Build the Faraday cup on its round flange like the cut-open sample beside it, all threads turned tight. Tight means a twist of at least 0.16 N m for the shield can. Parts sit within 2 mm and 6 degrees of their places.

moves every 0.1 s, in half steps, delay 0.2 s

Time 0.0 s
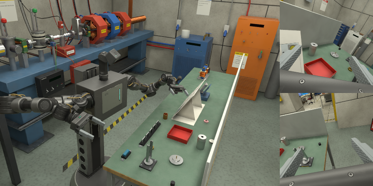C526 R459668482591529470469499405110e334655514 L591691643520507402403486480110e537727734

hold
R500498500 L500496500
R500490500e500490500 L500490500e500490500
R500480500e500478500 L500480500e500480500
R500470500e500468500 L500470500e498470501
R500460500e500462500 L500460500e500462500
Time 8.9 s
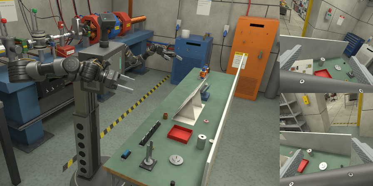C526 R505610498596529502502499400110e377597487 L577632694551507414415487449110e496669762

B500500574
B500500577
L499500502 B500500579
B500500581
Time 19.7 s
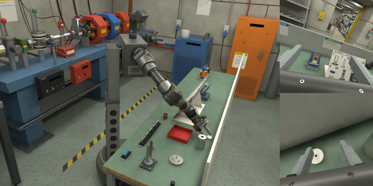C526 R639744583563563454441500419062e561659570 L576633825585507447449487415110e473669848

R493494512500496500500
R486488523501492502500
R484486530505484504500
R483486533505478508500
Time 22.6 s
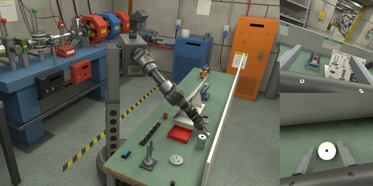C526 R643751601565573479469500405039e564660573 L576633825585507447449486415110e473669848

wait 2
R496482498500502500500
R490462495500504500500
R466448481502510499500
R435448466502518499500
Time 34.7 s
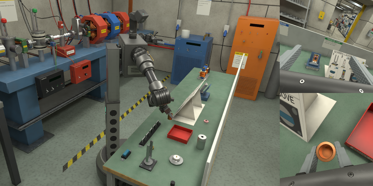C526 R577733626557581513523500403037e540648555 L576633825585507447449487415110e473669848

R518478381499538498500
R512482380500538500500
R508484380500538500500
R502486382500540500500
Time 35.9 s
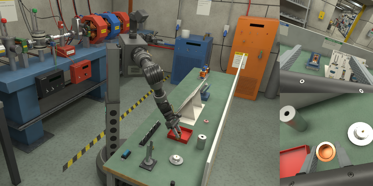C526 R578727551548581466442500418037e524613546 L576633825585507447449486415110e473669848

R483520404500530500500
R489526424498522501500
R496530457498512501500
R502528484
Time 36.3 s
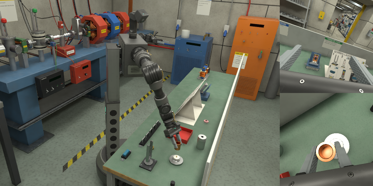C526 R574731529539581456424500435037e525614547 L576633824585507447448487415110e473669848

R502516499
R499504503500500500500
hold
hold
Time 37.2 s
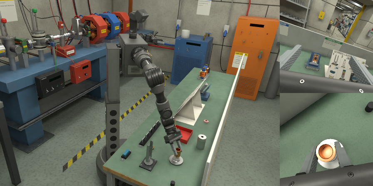C526 R574736525537581454422500437037e527618547 L576633824585507447449487415110e473669848

R498508501
R498508501
R498508501
R498508501
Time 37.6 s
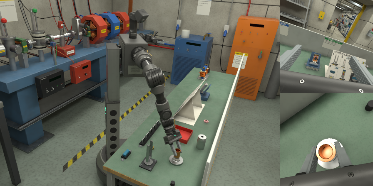C526 R573738525537581454422500437037e528619547 L576633825585507447449487415110e473669848

R501508502
R500504500
R500500500
R500498500
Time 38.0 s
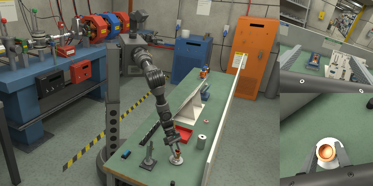C526 R573739525537581454422500437037e529621547 L576633824585507447449487415110e473669848

hold
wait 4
R500500500500500500521
hold
hold
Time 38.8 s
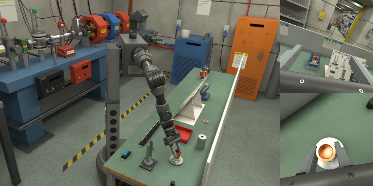C526 R573739525537581454422500437037e529621547 L576633825585507447449486415110e473669848

R498500501
hold
hold
R496484505500502500500
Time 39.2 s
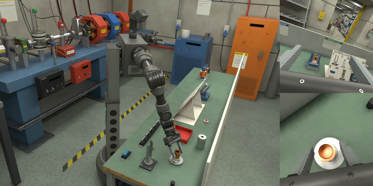C526 R573739525537581454422500437058e529621547 L576633825585507447449486415110e473669848

R491466508499506498500
R488448510495514496500
R480440506492522495489
R477448484491528494500
R476466456490532495500
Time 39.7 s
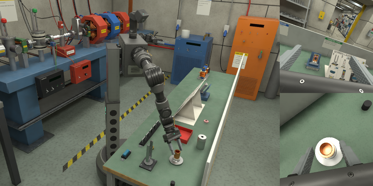C526 R570730527534579448416500445058e525614547 L576633825585507447449487415110e473669848

R481492438490534495500
R483512430488534496500
R487522432488532496500
R488526434489532498500
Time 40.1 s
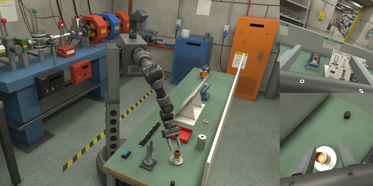C526 R566726517525574437407500464047e526615547 L576633825585507447449486415110e473669848

R486526435489534498500
R487528437487534499500
R488528438487532499500
R490530440488530500500
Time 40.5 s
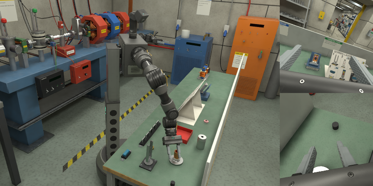C526 R563732501507567426400500490047e532625548 L576633825585507447449486415110e473669848

R489530443491526501500
R489528450493518500500
R492522462496510501500
R496518476
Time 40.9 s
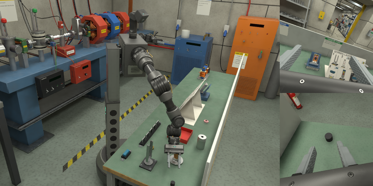C526 R561738490494562422400500508047e539637552 L576633825585507447449486415110e473669848

R500510488498502501500
hold
hold
hold
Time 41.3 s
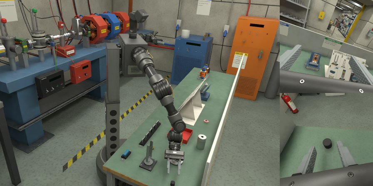C526 R560741486491560421401500511047e541641553 L576633825585507447449487415110e473669848

R496508491
R496518479
R495526470
R495526467502498499500
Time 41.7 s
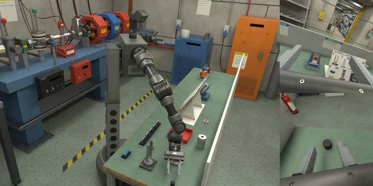C526 R560743483491560421401500511047e542643554 L576633825585507447449486415110e473669848

R496522472
R497514481
R499508491
hold
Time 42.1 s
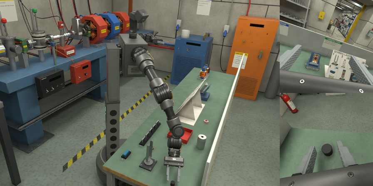C526 R559747478492561421401500510047e542650556 L576633825585507447448487415110e473669848

hold
R500498500498500501467
hold
R500500500500500500500
hold
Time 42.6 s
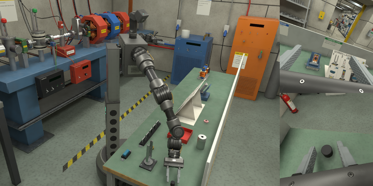C526 R559747477492561421401500510040e543651557 L576633825585507447449487415110e473669848

hold
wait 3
R501482502
R503462508500496500500
R507446533500486500500
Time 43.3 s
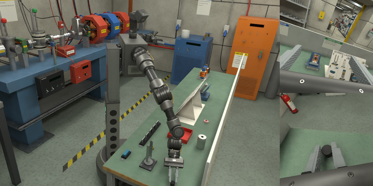C526 R559747477492561421401500510023e542649556 L576633825585507447449486415110e473669848

R515440564500474500500
R520442585500468500500
R523446597499464498500
R526454602500464500500
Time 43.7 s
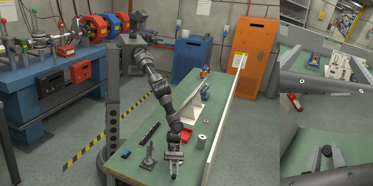C526 R562736486502560420400500497023e535631549 L576633824585507447449487415110e473669848

R527458604500464500500
R528462606500462500500
R526466602500464500500
R524480592502470499500
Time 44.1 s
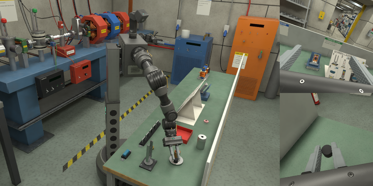C526 R567726508523560423404500472023e529619547 L576633825585507447449487415110e473669848

R521498572502478499500
R515516538500488500500
R509526511
R503520498500498500500
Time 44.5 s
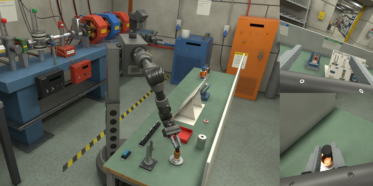C526 R571723526537561430411500454023e528618547 L576633825585507447449486415110e473669848

R502508499
R500500500
hold
hold
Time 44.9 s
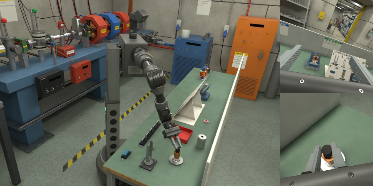C526 R572726526538561430412500453023e529620547 L576633825585507447449487415110e473669848

R500504500
R498508501
R498510501
R498510501
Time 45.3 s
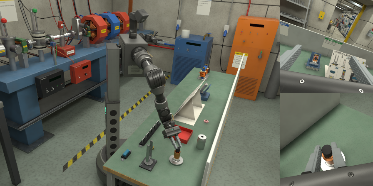C526 R572727526538561430412500453023e529621547 L576633825585507447449486415110e473669848

R501512502
R501512502
R500510500
R500510500
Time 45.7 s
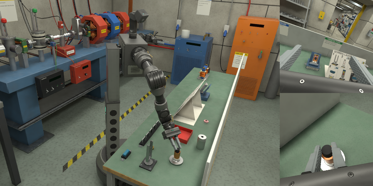C526 R572729526538561430412500453023e530623547 L576633825585507447449486415110e473669848

hold
hold
hold
R500500500500500500522
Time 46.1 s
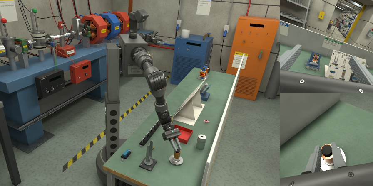C526 R572731526538561430412500453023e531624548 L576633825585507447449486415110e473669848

hold
hold
hold
hold
hold
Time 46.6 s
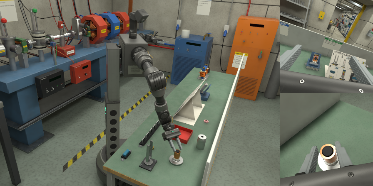C526 R572731526538561430412500453045e531624548 L576633825585507447449486415110e473669848

hold
hold
R494482509500496500500
R493466522500492500500
R502456537500482500500
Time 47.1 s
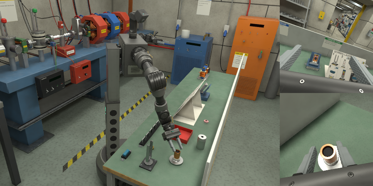C526 R572730527538561430412500452045e530623547 L576633825585507447449486415110e473669848

R518456550500470500515
R533462557500464500500
R544472557500462500500
R553482559500462500500
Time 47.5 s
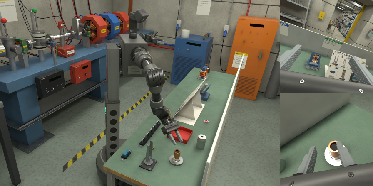C526 R576720538552561441425500434060e528618547 L576633825585507447449486415110e473669848

R554490560500462500500
R555496562500460500500
R552500562502460499500
R552504562502462499500
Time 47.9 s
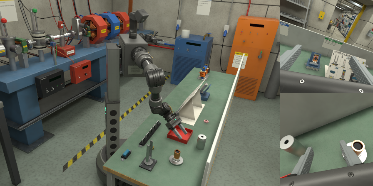C526 R586718549565561455444499417060e529620547 L576633825585507447449486415110e473669848

R552508562500462500500
R550510563500462500500
R550512563500462500500
R548512562501462502500
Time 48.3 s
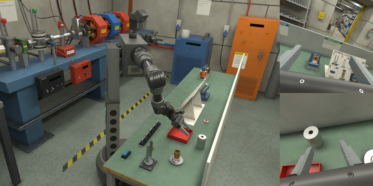C526 R597720563575561475469500405060e530623547 L576633825585507447449486415110e473669848

R548512562501462502500
R548514562501462502500
R547516560500462500500
R548516562500460500500
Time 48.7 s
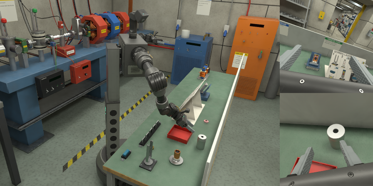C526 R607722576578562497496500400060e532626548 L576633825585507447449486415110e473669848

R545516561501462502500
R545514561501462502500
R544514560498462501500e529524512
R545516561498462501500
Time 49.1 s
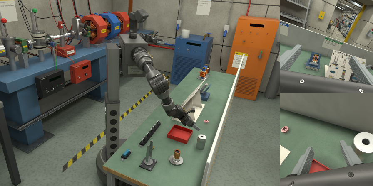C526 R618726590575562521527500404060e536632550 L576633825585507447449487415110e473669848

R545514561500462500500
R541516559501462502500
R541516559499462503500
R544514560498462501500
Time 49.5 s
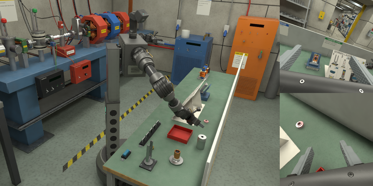C526 R628730603566563541553500415060e544638553 L576633825585507447449486415110e473669848

R541516559500462500500
R541516559500462500500
R541516559498462501500
R541516559498464501500
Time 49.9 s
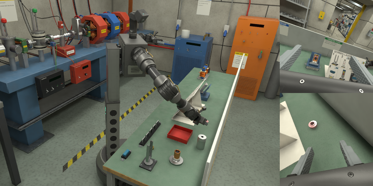C526 R635733615554563556572500431060e554645560 L576633825585507447449487415110e473669848

R538518559498464501500
R538520559498462501500
R537520557498464501500
R534520556500470500500
